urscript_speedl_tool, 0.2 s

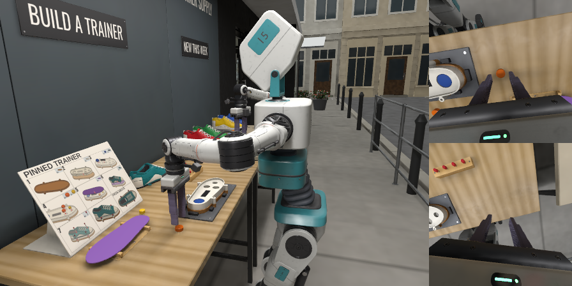R 136 334 1551, 0 100 0, 67 0 75, 51. L -141 477 917, 0 100 0, -32 1 -95, 49. Base. Camera 526, -1 23 97, 100 3 0

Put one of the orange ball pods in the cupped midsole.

speedl(in_tool([0.000, 0.000, 0.000, 0.00, 0.00, 0.00]), a=5) # right
rq_move(154) # right
speedl(in_tool([-0.001, 0.004, 0.027, -0.01, 0.01, 0.00]), a=5) # left
rq_move(158) # left
set_base([0.000, 0.000, 0.00])
